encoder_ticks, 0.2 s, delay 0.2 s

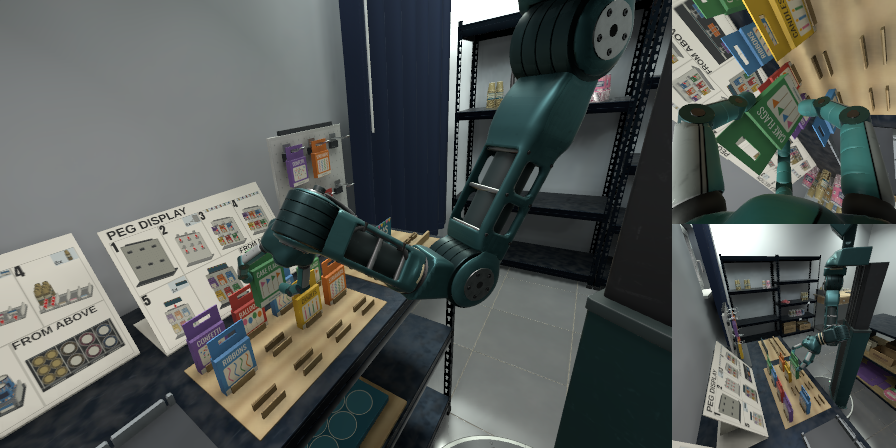R joints -87 21 107 -73 -108 -90, 277 417 175, 53 31 -79, -78 54 -31, 64, tips 0 -46 152, 24 14 149, -40 23 152. Torso joints 693. Base. Camera -236 462 462, 88 -31 -37, -37 -92 -11
1056,2291,3269,1214,824,1029,64,0,-46,152,24,14,149,-40,23,152,693,0,0,2048

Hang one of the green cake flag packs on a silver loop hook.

1188,2234,3441,1264,876,883,49,0,-33,150,24,14,149,-24,14,149,693,0,0,2048
